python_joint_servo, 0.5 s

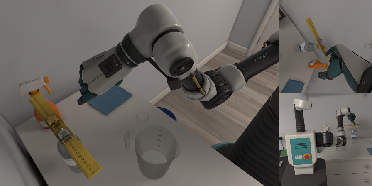R joints 63 22 84 -5 -95 -28, 608 -485 277, 4 -57 -82, 100 1 4, 46, tips 15 5 125, 15 89 126, 6 43 74, -10 40 66, -21 39 59. Torso joints 276. Camera 752 -180 606, -49 -50 -72, -71 70 0
arm.servo_j([1.104, 0.384, 1.465, -0.092, -1.663, -0.490])
arm.gripper.move(0.046)
arm.move_thumb(0.015, 0.005, 0.125)
arm.move_index(0.015, 0.089, 0.126)
arm.move_middle(0.006, 0.043, 0.074)
arm.move_ring(-0.010, 0.040, 0.066)
arm.move_little(-0.021, 0.039, 0.059)
torso.move(0.276)

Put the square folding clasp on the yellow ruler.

arm.servo_j([1.033, 0.439, 1.589, -0.033, -1.735, -0.467])
arm.gripper.move(0.047)
arm.move_thumb(0.015, 0.004, 0.124)
arm.move_index(0.015, 0.090, 0.126)
arm.move_middle(0.006, 0.044, 0.074)
